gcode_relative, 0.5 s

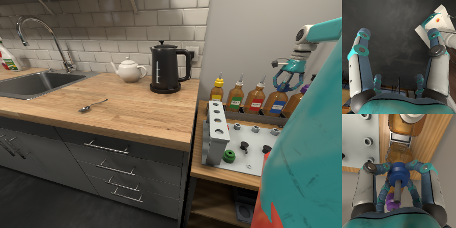R 124 -858 200, 0 -1 -100, -12 -99 1, 38, tips 0 -25 123, 25 0 122, 0 26 122, -26 0 122. L 507 315 291, 0 0 -100, 0 -100 0, 126, tips 0 73 123, 73 0 123, 0 -73 123, -73 0 123. Base. Head -47 33. Camera 136 -65 415, 57 -61 -54, -73 -68 0

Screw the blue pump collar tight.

T1 G91 G1 X-0.7 Y0.2 Z0.1 A0.0 B0.0 C0.0 S42.8
T1 M100 (thumb) 0.0 -18.3 6.9
T1 M100 (index) 23.6 0.0 9.4
T1 M100 (middle) 0.0 24.8 9.8
T1 M100 (ring) -24.9 0.0 10.3
